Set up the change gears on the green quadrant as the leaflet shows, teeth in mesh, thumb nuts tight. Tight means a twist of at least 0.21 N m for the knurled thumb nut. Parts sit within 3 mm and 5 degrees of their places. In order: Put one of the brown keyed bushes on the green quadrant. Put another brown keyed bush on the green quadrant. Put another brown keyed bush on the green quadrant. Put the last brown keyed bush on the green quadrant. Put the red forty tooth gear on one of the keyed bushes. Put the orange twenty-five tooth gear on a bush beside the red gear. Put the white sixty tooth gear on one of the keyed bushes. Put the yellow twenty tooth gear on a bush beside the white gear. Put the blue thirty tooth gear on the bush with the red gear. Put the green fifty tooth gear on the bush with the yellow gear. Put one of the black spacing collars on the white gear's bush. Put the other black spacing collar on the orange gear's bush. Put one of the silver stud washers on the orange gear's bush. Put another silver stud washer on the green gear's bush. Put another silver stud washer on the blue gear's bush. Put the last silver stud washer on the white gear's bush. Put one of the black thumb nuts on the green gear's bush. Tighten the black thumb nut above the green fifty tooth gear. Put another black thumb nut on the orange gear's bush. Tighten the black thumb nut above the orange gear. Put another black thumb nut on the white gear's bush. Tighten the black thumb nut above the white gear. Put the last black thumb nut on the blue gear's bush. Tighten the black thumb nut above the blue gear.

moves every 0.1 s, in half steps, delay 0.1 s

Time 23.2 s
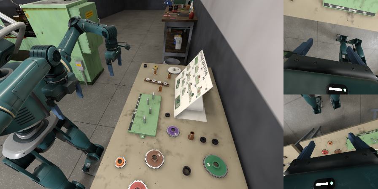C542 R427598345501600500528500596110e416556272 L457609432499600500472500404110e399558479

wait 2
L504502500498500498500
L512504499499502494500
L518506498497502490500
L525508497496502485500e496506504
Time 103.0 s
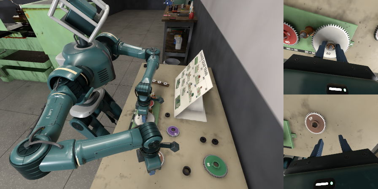C542 R504644306501600500525499403050e430584289 L499659376499600500480500402033e514597449

L500516500
L500506500
hold
hold
hold
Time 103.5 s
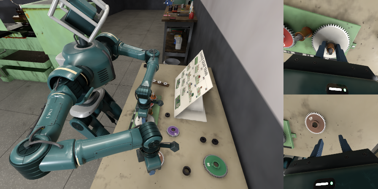C542 R503644306501600500525499403050e430584289 L499662376499600500480500402033e513599449

hold
L500502500500500500517
hold
hold
hold
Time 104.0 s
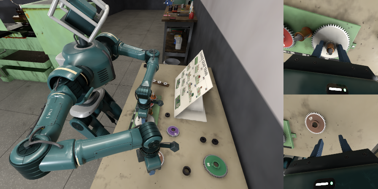C542 R503644306501600500525499403050e430584289 L499662376499600500480500402050e513599449

hold
hold
L500480500
L500458502
L501440506500498500500
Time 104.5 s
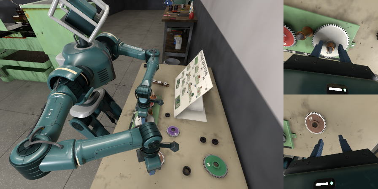C542 R503644306501600500525499403050e430584289 L499658376499600500480500402050e514596449

L503432517500496500500
L509448551500488500500
L516472587500480500500
L520490606500476500500
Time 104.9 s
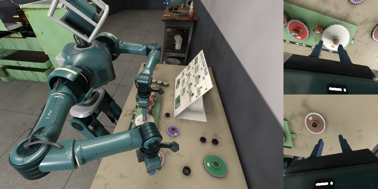C542 R503644306501600500525500403050e430584289 L501647387500600500488500401050e517591460

L520498610500476500500
L519502612500474500500
L521502612502474500500
L521502612502474502500
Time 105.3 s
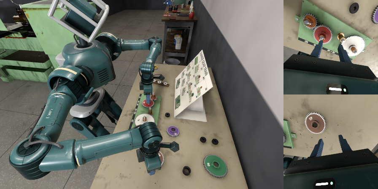C542 R503644306501600500525500403050e430584289 L505646411500600499508499400050e519590485

L519502612500474502500e477496620
L519500614500474500500e465492616
L519500614502474500500
L519502612502474500500
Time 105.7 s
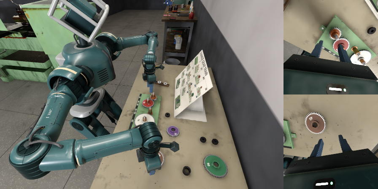C542 R503644306501600500525500403050e430584289 L510646435500600499527499404050e512590511

L521502612502474500500
L521500612502474500500
L519500612502476500500
L517500611502476500500
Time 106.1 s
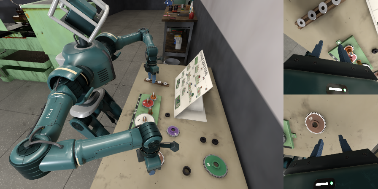C542 R503644306501600500525500403050e430584289 L514646460500600499545499411050e496590533

L519500612500474500500
L521500612500474500500
L520500610502474500500
L520500610502474500500
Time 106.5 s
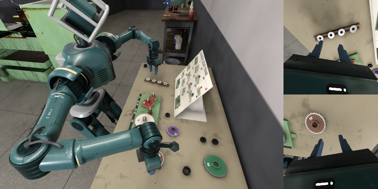C542 R503644306501600500525499403050e430584289 L518646485500600499562499422050e476591547

L519500612500474500500
L519500612500476500500
L520502610502476500500
L518510607502476500500
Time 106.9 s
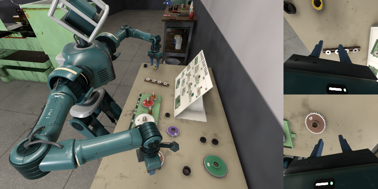C542 R503644306501600500525499403050e430584289 L523647509500600498576499435050e461590553

L518520605500480500500
L516532595500486500500
L513540578502492500500
L508534553502496498500
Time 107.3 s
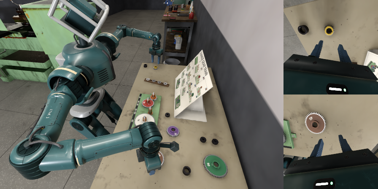C542 R503644306501600500525499403050e430584289 L526653530500600498583499444050e456590554

L504522529
L502510513
hold
hold
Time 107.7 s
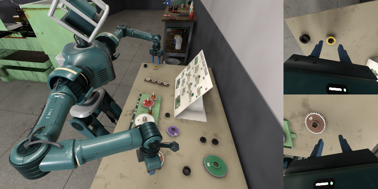C542 R503644306501600500525499403050e430584289 L527656534501600499583498445050e455590554

L500500498
hold
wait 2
L500526498
L500550498500498502500
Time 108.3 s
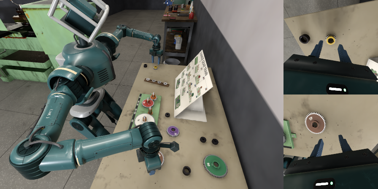C542 R503644306501600500525499403050e430584289 L527658533501600499583499445050e456590554

L500550498
L500538500
L500522500
hold
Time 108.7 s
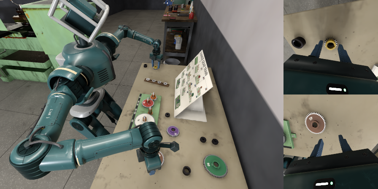C542 R503644306501600500525499403050e430584289 L527667533500600499584499445050e458591553

hold
L500498500500500500460
L500498500500500500460
L500500500500500500460
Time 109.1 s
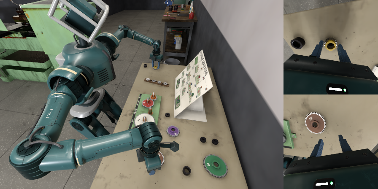C542 R503644306501600500525499403050e430584289 L527667533500600499584499445038e458591553

L500500500500500500462
hold
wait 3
L500480500
L500456500
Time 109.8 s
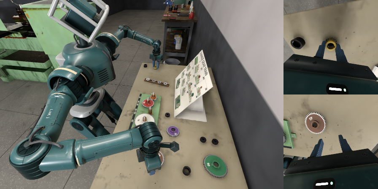C542 R503644306501600500525499403050e430584289 L527666533500600499584500445032e458591553

L500426500500498498500
L496406499500490500500
L486408499500470500500
L476428497500450500500
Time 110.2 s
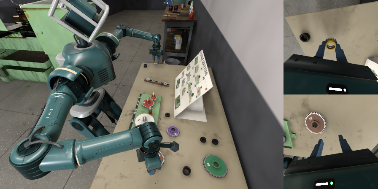C542 R503644306501600500525499403050e430584289 L526649533501600499587499451032e453589554

L472460497500440500500
L474486497500442500500
L480498498500458500500
L488500500500476500500
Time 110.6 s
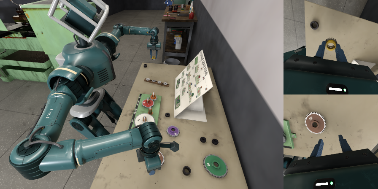C542 R503644306501600500525499403050e430584289 L521642533501600499600499490032e448588555

L496500501500490500500e497508504
hold
hold
hold
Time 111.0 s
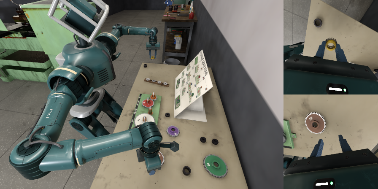C542 R503644306501600500525499403050e430584289 L520642533501600499600499497032e448589555

hold
B499503496
B496507488
B493512480
B491516472
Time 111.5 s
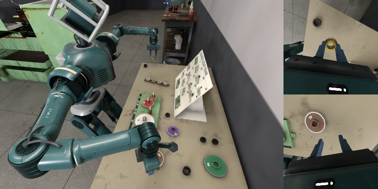C542 R500644306501600500522500403050e425584291 L522642532501600499600499495032e451589557

B489521465
B487525458
B485529452
B483531447
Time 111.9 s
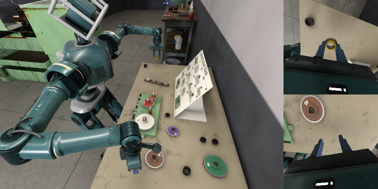C542 R483644308501600500511499401050e405584303 L531642530501600499599499483032e464589563

B482534443
B482536439
L500500500 B481537437
B481538436
